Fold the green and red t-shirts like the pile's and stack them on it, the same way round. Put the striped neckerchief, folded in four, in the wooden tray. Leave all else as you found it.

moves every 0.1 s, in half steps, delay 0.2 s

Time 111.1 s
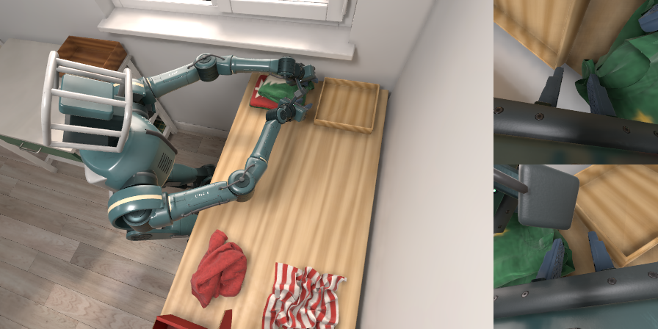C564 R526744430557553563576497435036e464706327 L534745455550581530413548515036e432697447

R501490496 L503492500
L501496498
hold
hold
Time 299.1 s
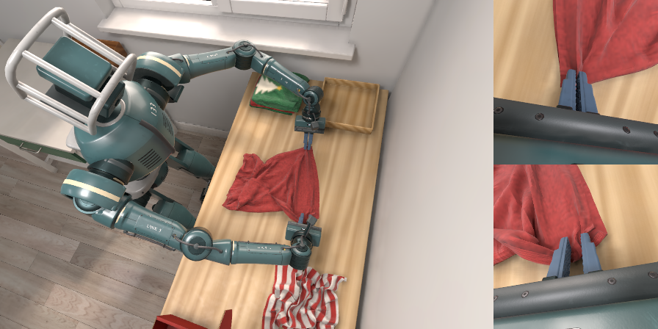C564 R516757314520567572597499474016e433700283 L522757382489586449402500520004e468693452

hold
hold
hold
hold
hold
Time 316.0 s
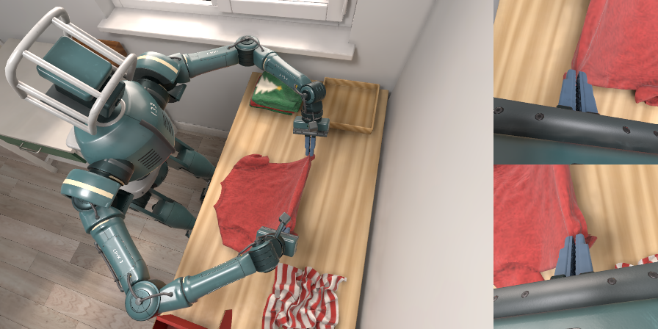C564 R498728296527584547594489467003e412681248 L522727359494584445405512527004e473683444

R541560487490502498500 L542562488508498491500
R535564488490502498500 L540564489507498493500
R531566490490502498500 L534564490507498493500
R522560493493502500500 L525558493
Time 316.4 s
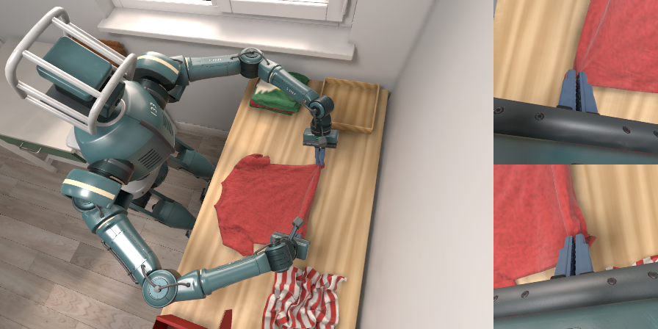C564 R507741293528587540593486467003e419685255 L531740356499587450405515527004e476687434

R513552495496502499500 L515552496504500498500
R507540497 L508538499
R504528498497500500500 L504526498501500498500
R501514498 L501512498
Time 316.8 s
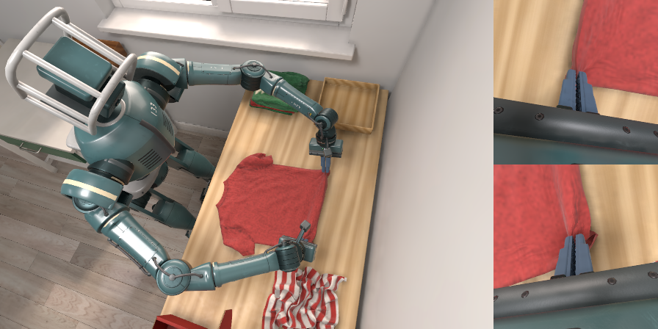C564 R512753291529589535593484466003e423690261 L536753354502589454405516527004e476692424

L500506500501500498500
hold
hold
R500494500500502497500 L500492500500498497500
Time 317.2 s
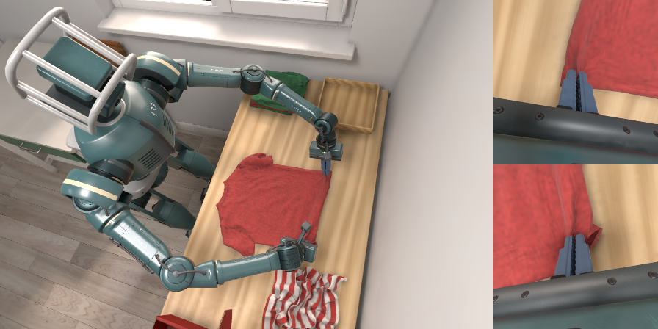C564 R512757291528590534593483467003e424692263 L537757354503589454405517527004e475693422

R500486500499502494500 L500484500499498494500
R501476498497502491500 L500476497497498491500
R502472497496502488500e486478475 L500474497495498489500
R502470497498502486500 L500472497495498487500
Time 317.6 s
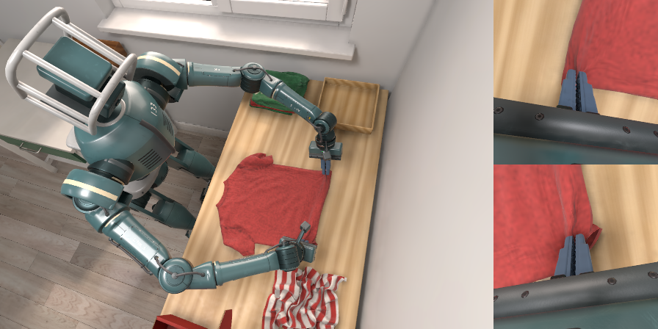C564 R512756291530589533592481466003e423691261 L537756354505589454405519526004e475693424

R501472496499504484500 L498474499496496485500
R501480496497504483500 L498480499496496485500
R502486497495504482500 L498488499494496484500e494492533
R508494496497504481500 L504496498494496481500e496494527
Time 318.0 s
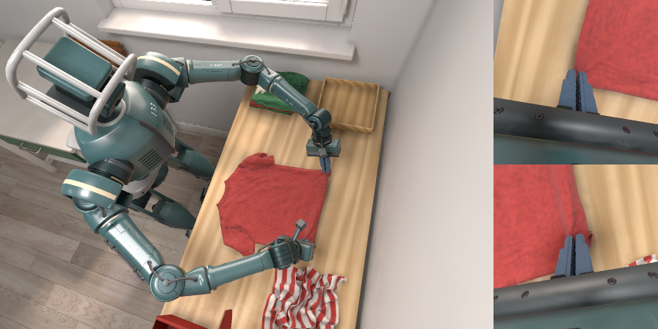C564 R512750290540587531589472464003e419688256 L537750353515586452407529523004e475691432

R511500495495504479500 L511500498492496480500
R513506495493504478500 L514502498493496478500
R513504495493506478500 L514506498492496480500
R506508499 L506510499
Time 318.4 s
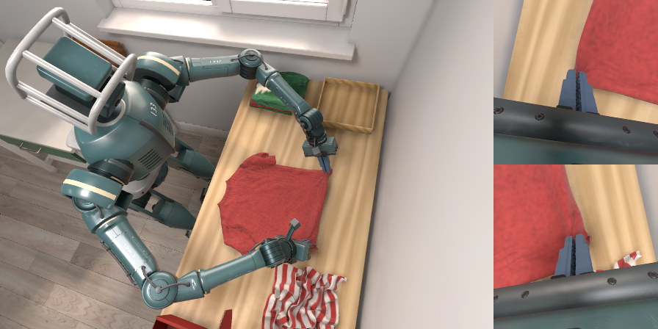C564 R513748289552581526583459463003e416687252 L538748353527581448411542518004e474690438

R496516502502500501500 L496516502500500500500
R488522504503498507500 L488520504503502507500
R482524505503498509500 L482524505505502511500
R481522506504496515500 L482520505505504513500
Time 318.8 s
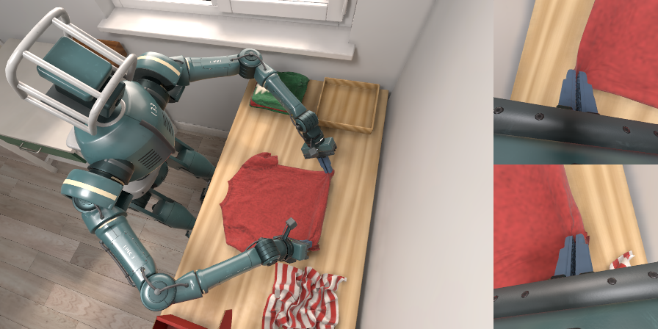C564 R515750289559577523578451462003e414689251 L539750353535577446414549515004e473692439

R484518506503496519500 L482518505507504517500
R484514506503496519500 L485514504506504519500
R487508505506496516500 L485510504506504516500
R489506505505496513500 L488506504504502512500
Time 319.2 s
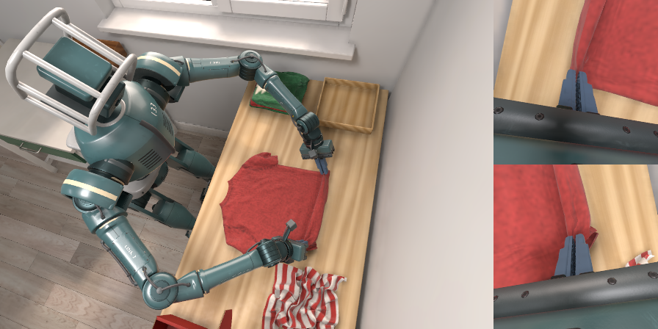C564 R511755290551582527584460463003e415690252 L535755354526582449410540519004e473693438

R492504504503498509500 L492504501503502509500
hold
hold
R498500499
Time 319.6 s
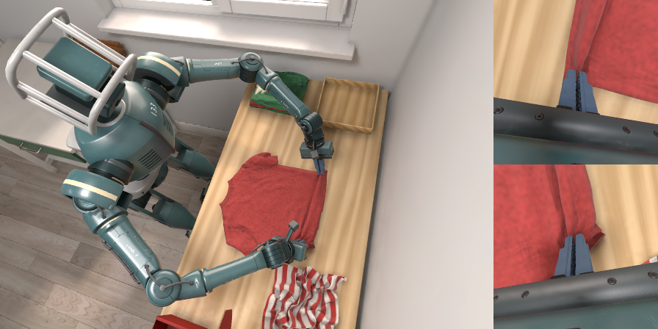C564 R509756291542586531588470464003e417690254 L533756354516586451407530522004e474693436

hold
hold
R503500500500500497500 L503500500500500497500
R504498498497500493500 L504498501499498492500
R508496496495502487500 L507496500495496487500
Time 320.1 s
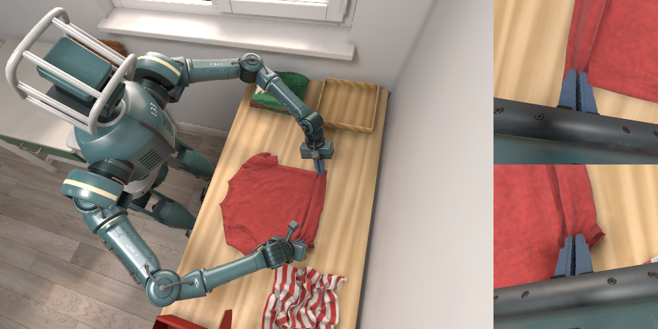C564 R508756291542586531588470464003e416690254 L533756354516586451407530523004e474693435

R511494495494504484500 L511496498494496484500
R513496495494504484500 L514498498495498482500
R515496493496504485500 L515498496496498485500
R516500494 L518498495
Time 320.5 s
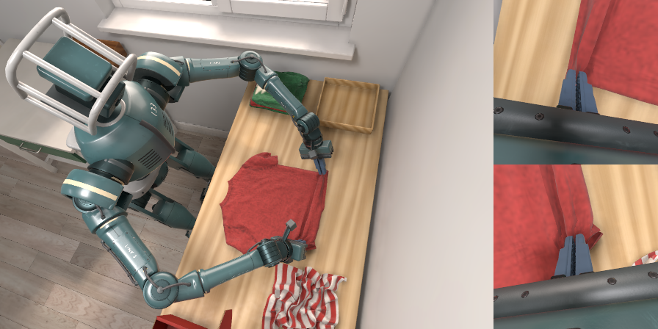C564 R510756290550582527584461464003e415690252 L535756354525582449410540519004e473693438

R518502495 L518500495
R518502495500498503500 L516502494500500503500
R513502495501498506500 L513502495502502504500
R509504497502498511500 L512504496505502511500
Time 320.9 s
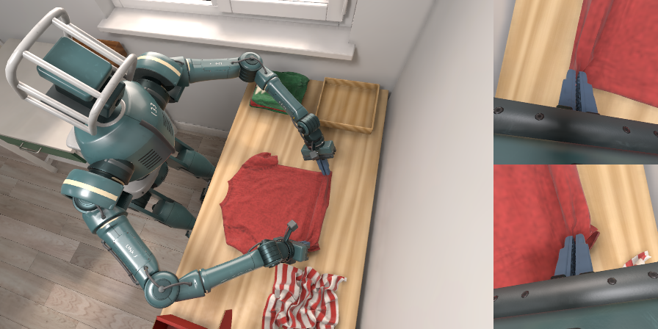C564 R514756289554580525582456463003e415691253 L538756353529580448412544518004e473694437

R507506497505498518500 L509504497506504516500
R506508499506496519500 L506506499507504517500
R503506502506496516500 L503506500506504516500
R500506503504496512500 L501504498504502512500
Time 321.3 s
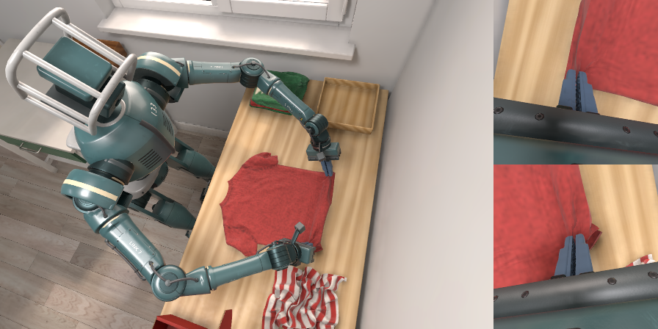C564 R516756288546584528586465464003e419691257 L540757352521584450409535521004e474694431

R500504500501498508510 L501502498504502508500
R499502502501500506507 L500502500
hold
R500502500
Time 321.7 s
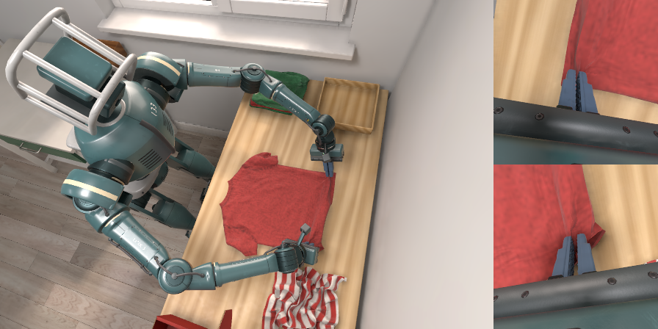C564 R516757289539587532590473465010e423692261 L540757352513587452407527524004e475694424

R500502500500500500510
hold
hold
hold
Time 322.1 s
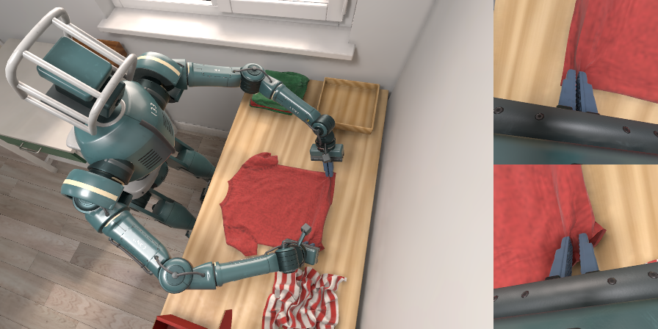C564 R516757289538587532590473465016e423692261 L540757352513587453407527524004e475693424

R498504499500498500510
hold
R498506499499500502500
hold
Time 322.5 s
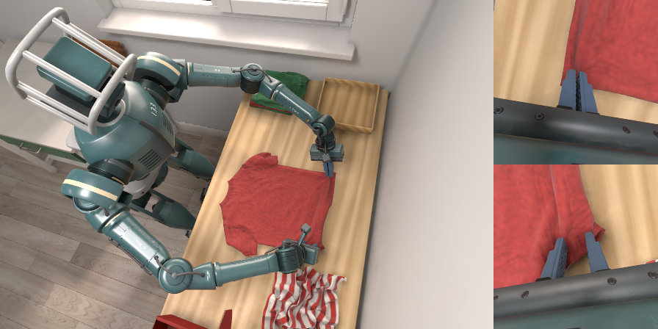C564 R516757289538587532590473465029e423692261 L540757352513587453407527524004e475694424

R498504499
R494490498497500500500
R491474496494500501505
R485454497494502501500
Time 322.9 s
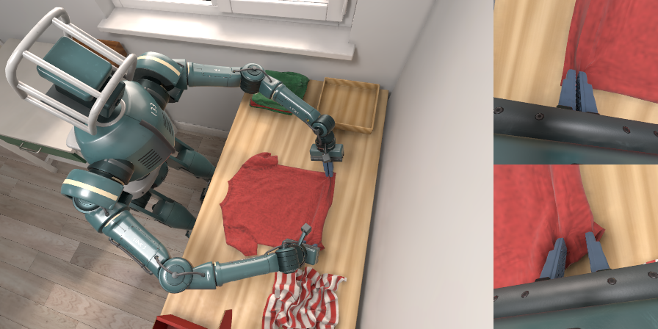C564 R516757289538587532590474465029e423692262 L540758352513587453407527524004e475694424

R479444502492502501500
R470448511489500505500
R461454524490496508500
R451460539489496509500e493456485
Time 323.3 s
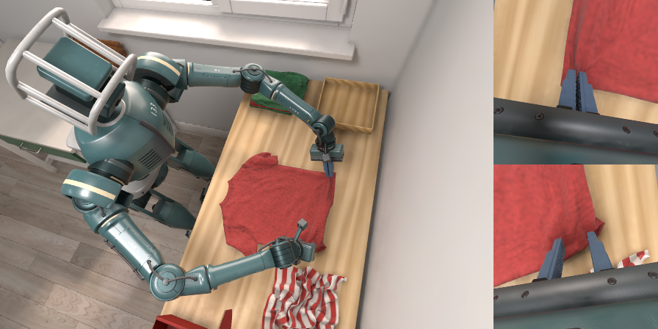C564 R512747289537589526590473466034e421686257 L540758352513587453407527524004e475694424

R444464549489496509500
R441468561490496508500
R440472568490496508500
R441478574489496509500
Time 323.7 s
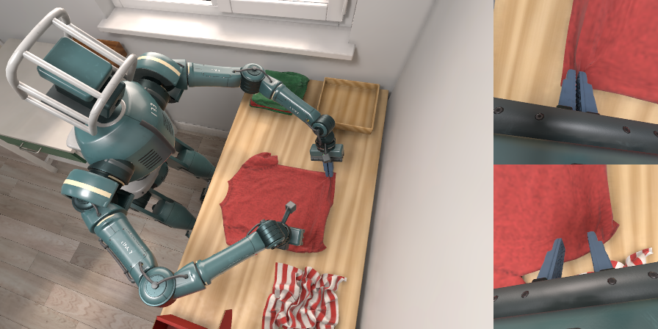C564 R501739298531593520593476471034e419677253 L540758352513587453407527524004e475694424

R445482576489496509500
R451488573490494508500
R458494571490494508500
R465498571490494510500
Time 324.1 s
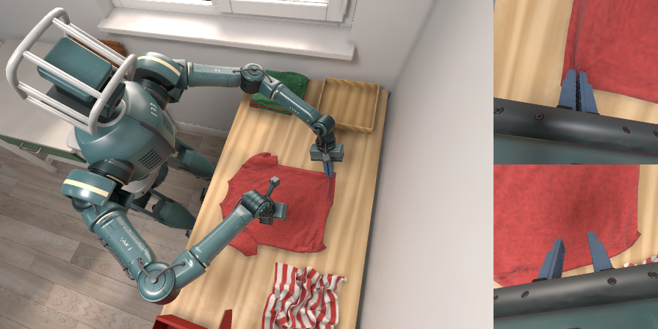C564 R489734314524596513595479475034e421672255 L540758352513587453407527524004e475694424

R470500572490492510500
R473502574490490510500
R475504575490490510500
R478508577492490509500
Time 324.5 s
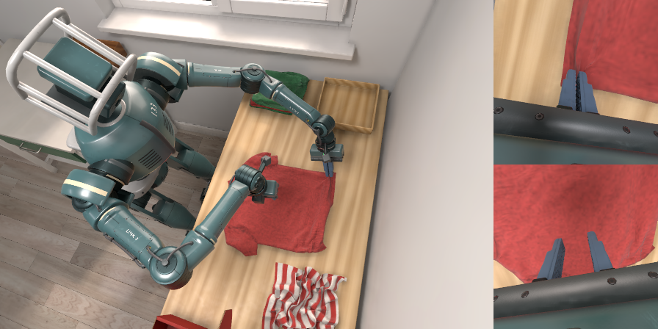C564 R482734329517598507597484482034e428669264 L540758352513587453407527524004e475694424

R481510580492490509500
R483512583490490510500
R487514586490492510500
R490518588492492509500
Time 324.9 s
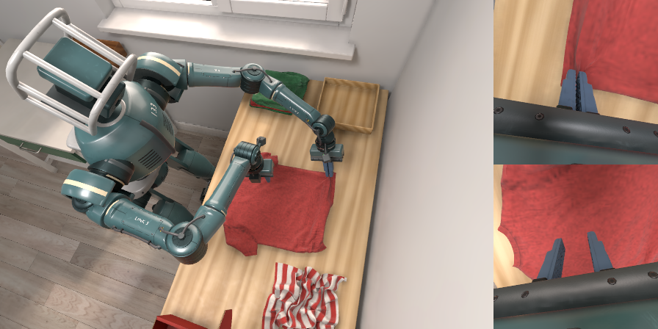C564 R477736346510600501599490490034e437669278 L540758352513587453407527524004e475694424

R493522588492490509500
R494522579493490507500
R498520567494494505500
R500516549495496504500
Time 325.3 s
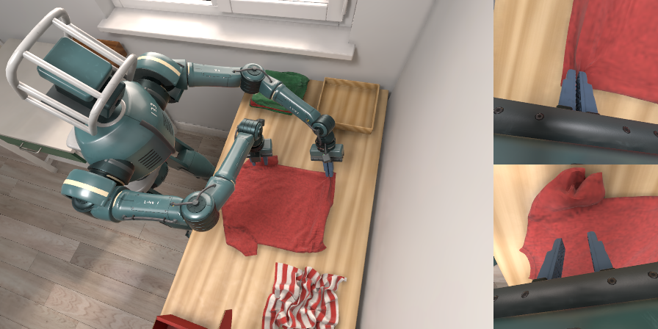C564 R476740364503600495600497497034e443672298 L540758352513587453407527524004e475694424

R502512533496496502500
R501506516
hold
hold
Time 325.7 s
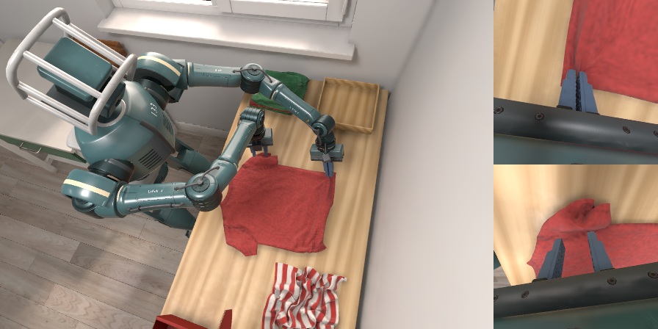C564 R476743374500600491600500501034e444675312 L540758352513587453407527524004e475694424

R502504504502498501500 L500500500496498502500
R503512507503496502500 L500500500491498503500
R503520509504494501500 L502500501485498504500
R504526512506494499500 L502500501482496505500
R504528515507492500500 L502498501478496507500
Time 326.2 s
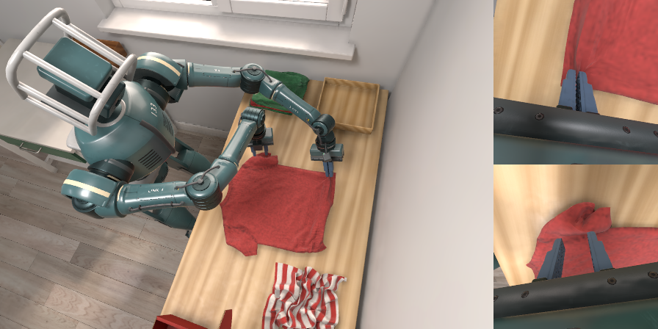C564 R476744374500600492600501502034e444676313 L540757352512586450406527522004e475694424

R506530516507490500500 L499498502475496507500
R505528513507490500500 L500498500477496506500
R504524512506492502500 L500498500482496505500
R504518508504496501500 L500498500488496504500
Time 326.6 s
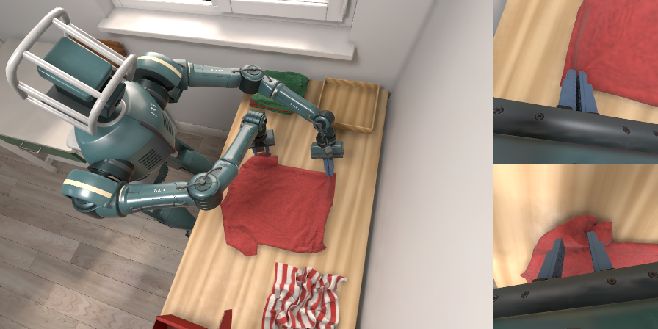C564 R477750377500600497600500508034e443680315 L541757352510578438404525516004e474698427

R503512507503498500500 L500500500491498503500
R500506503 L500500500
hold
hold
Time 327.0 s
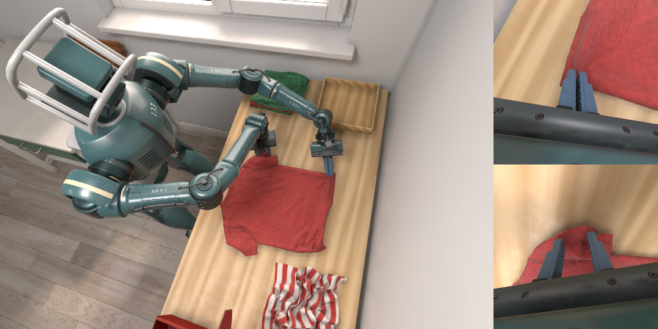C564 R478754379500600500599500512034e443683316 L541757352510571430403524511004e472701429

R500500500
R500502500
R500508500
R498514499
R500516497
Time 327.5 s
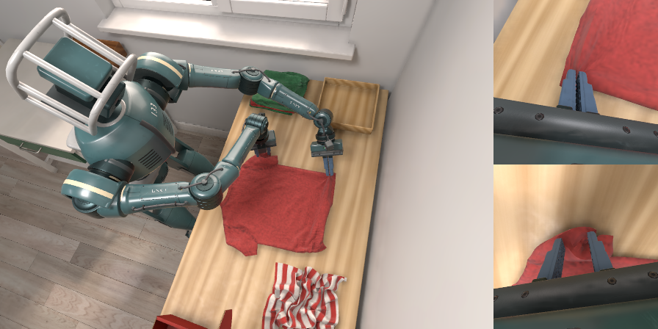C564 R478755379500600500599500512034e443683316 L541757352509570430403523511004e472701429

R500516497
R501512498
R500508500500498500500
R500506500
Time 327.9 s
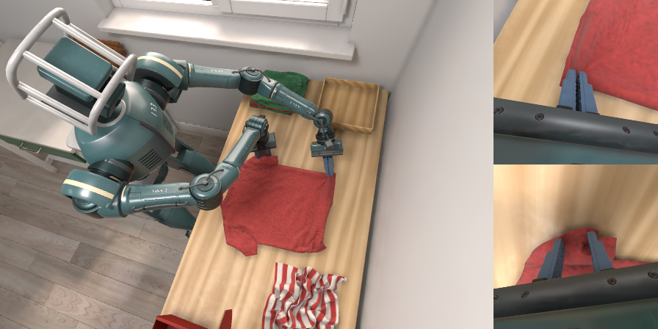C564 R478758379500600500599500512034e443685316 L541757352509570430403523511004e472701429

R500506500
R500506500
R500506500
R500506500
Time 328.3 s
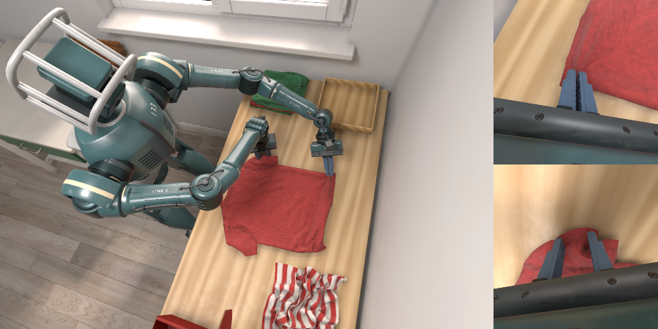C564 R478759379500600500599500513034e442685316 L541757352509570430403523511004e472701429

R500508500500500500496
R500506500
hold
hold
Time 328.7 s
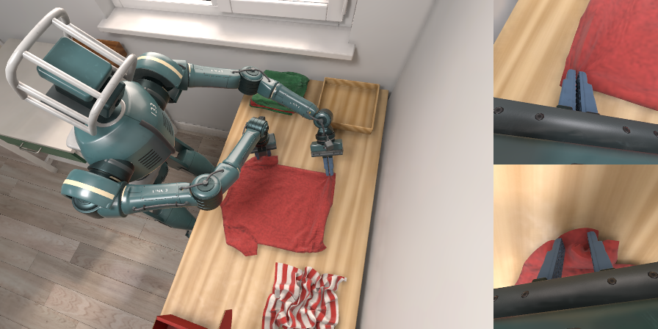C564 R478760379500600500599500513032e442686316 L540757352509570430403524511004e472701429

R498506499500500500497
hold
R500506500499502502497
hold
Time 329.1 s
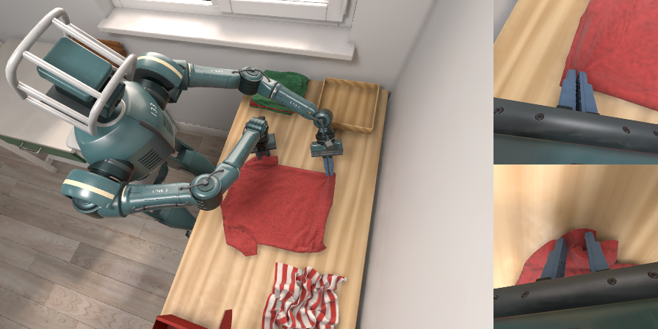C564 R478760379500600500599500513028e442686316 L540757352509570430403524511004e472701429

R500506500500500500497
hold
R500506497500500500496
hold
